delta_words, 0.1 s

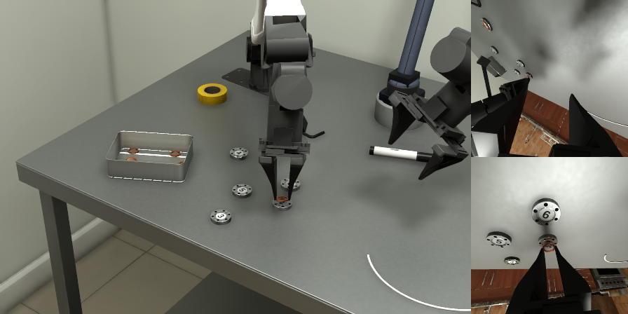R 76 745 1084, -5 89 -46, 99 -1 -13, 20. L 279 673 1082, -64 77 -4, 54 40 -74, 75. Camera 771, 0 53 85, 100 0 0

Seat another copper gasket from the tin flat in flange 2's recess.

R down 1 tipaway 0 close 10 L right 0
